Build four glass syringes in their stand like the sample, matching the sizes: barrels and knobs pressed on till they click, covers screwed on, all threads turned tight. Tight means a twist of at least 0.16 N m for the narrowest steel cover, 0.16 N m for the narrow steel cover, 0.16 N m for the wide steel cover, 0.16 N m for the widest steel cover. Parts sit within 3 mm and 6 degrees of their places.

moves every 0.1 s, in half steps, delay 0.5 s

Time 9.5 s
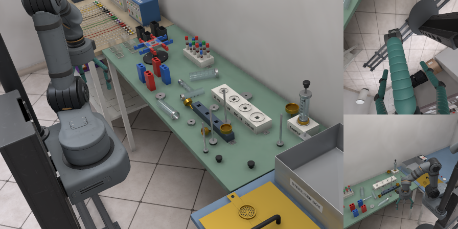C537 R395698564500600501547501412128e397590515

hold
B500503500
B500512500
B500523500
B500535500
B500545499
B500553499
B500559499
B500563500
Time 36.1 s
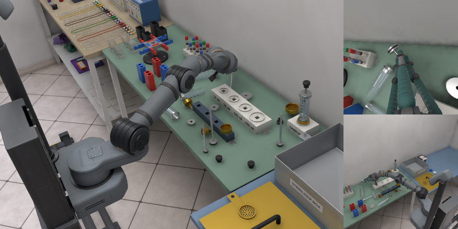C537 R539748659529560574595488472014e481694559

R487516450490498503500
R488526454478498506500
R486534460470498510500
R486536460469500509500
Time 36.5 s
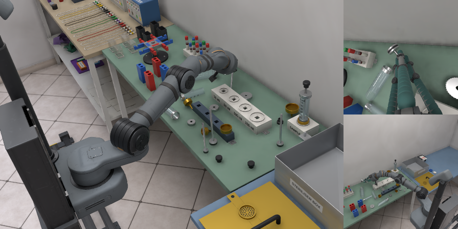C537 R539748659529560574595488472014e481694558

R487528452474502507500
R489520451479502505500
R501510453489500502500
R513502462
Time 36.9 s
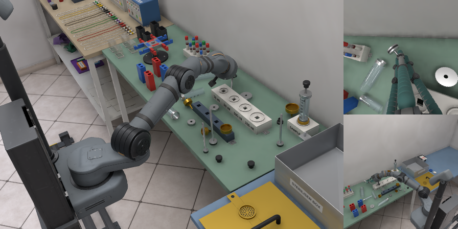C537 R537751649528566570596488473014e481689553

R526494472504500500500
R533488483509500499500
R537490487509500499500
R539494489507500498500
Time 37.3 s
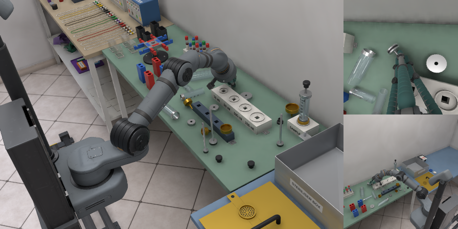C537 R535758639525579556596487475014e479683555

R539496489
R539498489
R538498491
R538500491
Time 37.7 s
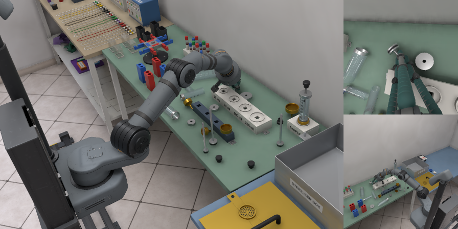C537 R540757633525578557596487475014e482683550

R538500491
R534498494503500497500
R518484509513500494500
R500472522522500494500
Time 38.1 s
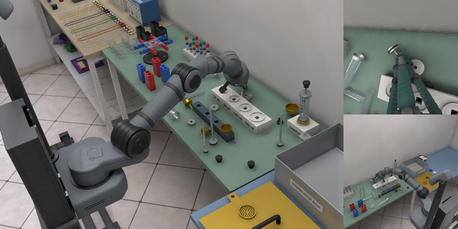C537 R549756631525577559596488475014e488689548

R494476515517500496500
R496490505507500498500
hold
hold
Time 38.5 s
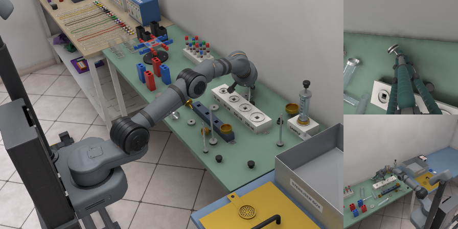C537 R556756630525576560596487475014e491694549

hold
hold
R500466500
R498434493496500499500
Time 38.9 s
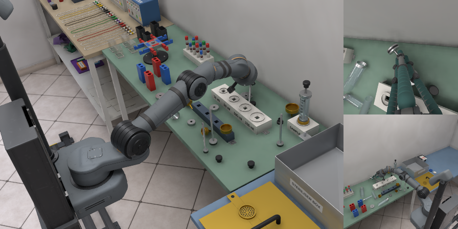C537 R556752633528568567596487474014e491693545

R485432462477500493500
R470454428456500487500
R463472402440500483500
R461486386433500485500
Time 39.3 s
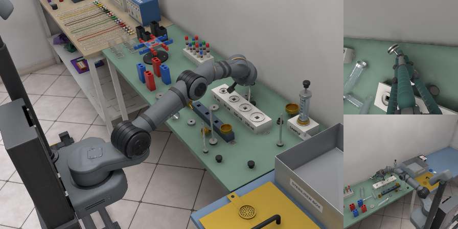C537 R555752633528568567596487474014e491693545

R463496380430498488500
R467498375428498491500
R469498376429498496500
R471498377428498498500
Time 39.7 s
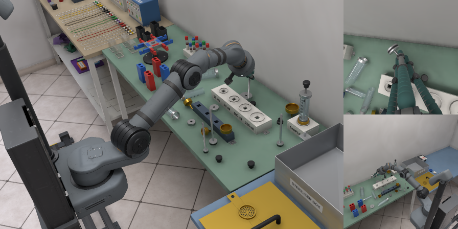C537 R553740625532576556595478477014e485678545

R472500375428496502500
R473500376429498506500
R476502375428500508500
R477506377429500511500
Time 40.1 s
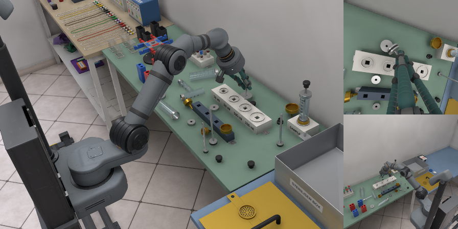C537 R546739600541590515591459494014e475665547

R481510379431500516500
R484514382434504519500
R490520395441504520500
R496526417449504516500
